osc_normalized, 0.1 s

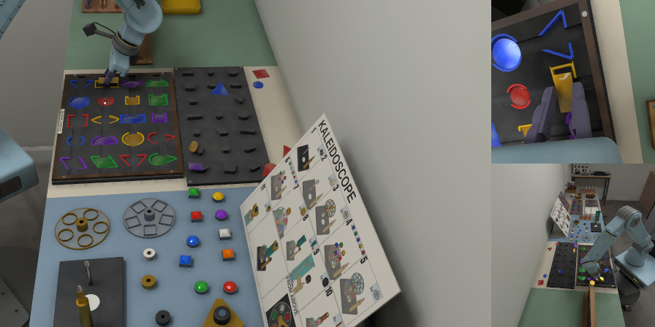R 466 9 838, -39 30 -87, 61 79 0, 22. Base. Camera -188 -1061 1672, 56 48 -68, 71 -70 8

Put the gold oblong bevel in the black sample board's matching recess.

[-0.003, 0.003, -0.001, 0.000, 0.000, 0.000, 0.54, 0.000, 0.000, 0.000]
